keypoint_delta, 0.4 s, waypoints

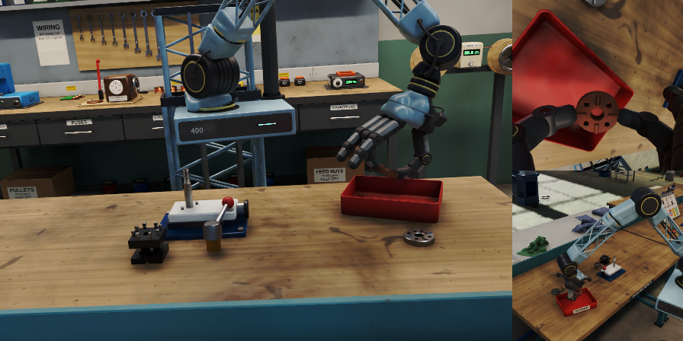R 260 323 1002, -43 90 -11, -87 -44 -23, 48, tips 0 -38 162, 30 95 176, 0 34 164, -30 94 176. Base. Camera 410, -2 29 96, 100 6 0

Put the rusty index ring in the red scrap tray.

R498498513495493481533506461t500521491i500500500m500471488r500500500 B500500500
